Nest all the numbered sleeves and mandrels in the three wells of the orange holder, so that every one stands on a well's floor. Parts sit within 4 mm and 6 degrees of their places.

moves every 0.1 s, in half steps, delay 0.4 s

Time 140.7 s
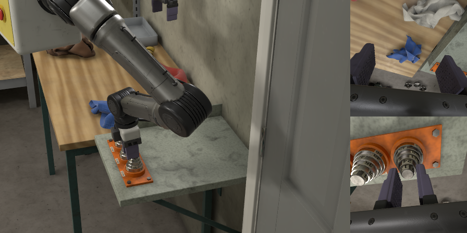C530 R469745618509600504535500406025e509669554 L490684755500600500553500415094e410645768

R616486519504500489500e527454493
R617496517504500489500e520462493
R617502517504500486500e517470498
R619504518505500484500e515474502
R616504519506500485500e513480505
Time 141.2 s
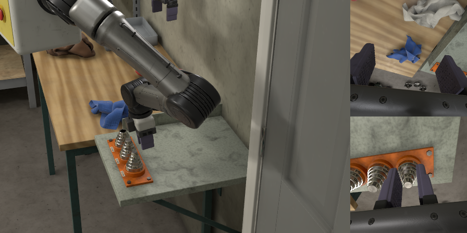C530 R484736621513599505535500406025e514661552 L490684755500600500553500415094e410645768

R616502519506500485500e514482508
R617502517506500485500e514486513
R619502518505500484500e513488517
R616504519505500484500e512494523
R615506521505500487500e512496528
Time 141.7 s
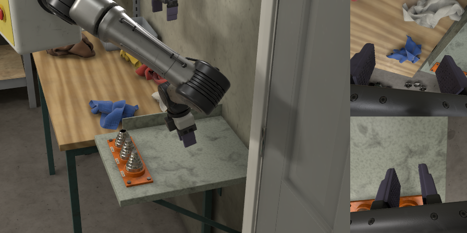C530 R515737626525596509535500406031e519653552 L490684755500600500553500415094e410645768

R614508518504502489500e511500532
R600508514503500490500e510502534
R573512510502500492500e507504527
R543510506
hold
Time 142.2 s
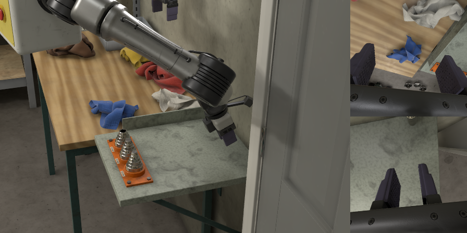C530 R546738631538592514535500406031e522650557 L490684755500600500553500415094e410645768

R502500501
hold
hold
hold
R500516500
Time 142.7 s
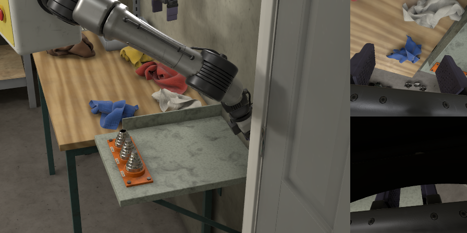C530 R564740634542589515534500406031e524651564 L490684755500600500553500415094e410645768

R500530500
R497536501
R500532500
R500522500
hold
hold
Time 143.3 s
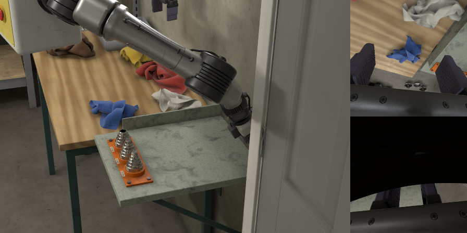C530 R563745634543589515534500406031e523654565 L490684755500600500553500415094e410645768

R501500498500500500478
hold
hold
hold
hold
hold
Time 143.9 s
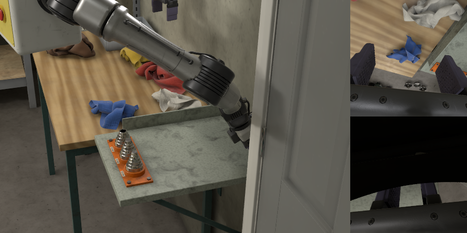C530 R564748634543589515534500406031e522655567 L490684755500600500553500415094e410645768

hold
hold
R498488499
R498476499
R502466501
R502464501
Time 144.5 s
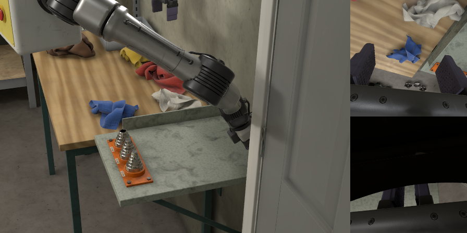C530 R564748634543589515534500406018e522655567 L490684755500600500553500415094e410645768

R501476503
R500490500
hold
hold
R481488505
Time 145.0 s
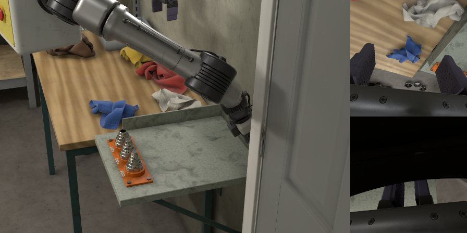C530 R563741634543589515534500406018e523652564 L490684755500600500553500415094e410645768

R456478509e500490488
R423476513e497494485
R402478517e494504487
R388482521e491514492
R387484522e491520499
R387484522e491524508
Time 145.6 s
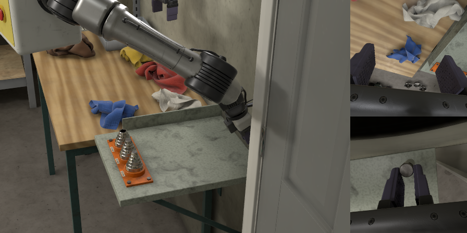C530 R559738635543589515534500406018e523651562 L490684755500600500553500415094e410645768

R386486521e489528515
R388486521e488532521
R386488521e487538527
R386486521e484540535
R387486522e482544543
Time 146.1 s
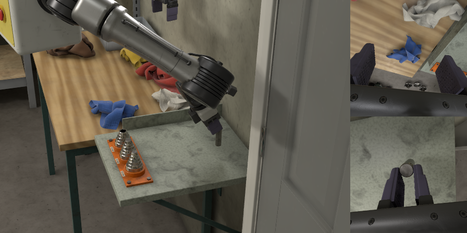C530 R530733640543589515534500406018e521654561 L490684755500600500553500415094e410645768

R387484522e477548547
R388486521e472552553
R387486520e466554559
R386488521e458556564
R386492521e448558565
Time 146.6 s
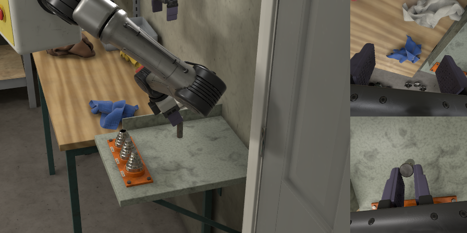C530 R500729645543589515534500406018e517665569 L490684755500600500553500415094e410645768

R393498521e443556562
R419510515e452544546
R448518509e466528527
R477514503
hold
